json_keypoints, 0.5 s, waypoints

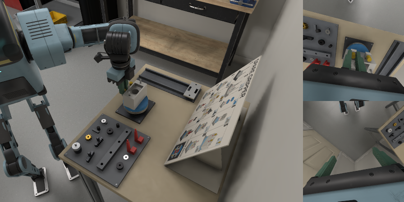R 428 -55 1186, 0 0 -100, 0 100 0, 110. L 330 457 962, 1 1 -100, -54 84 0, 12. Base. Camera 904 254 1554, -59 34 -74, 47 88 3
{"right": {"points": [428.4, -54.7, 1306.2, 428.4, -119.5, 1186.1, 428.5, 10.5, 1186.3]}, "left": {"points": [329.1, 455.8, 1082.1, 321.5, 470.3, 962.1, 338.8, 443.2, 962.1]}, "base": [0.0, 0.0, 0.000]}

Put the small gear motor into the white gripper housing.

{"right": {"points": [428.5, -54.6, 1306.1, 428.5, -119.5, 1186.0, 428.6, 10.5, 1186.2]}, "left": {"points": [328.7, 455.3, 1086.1, 317.5, 476.6, 966.2, 342.8, 436.8, 966.1]}}
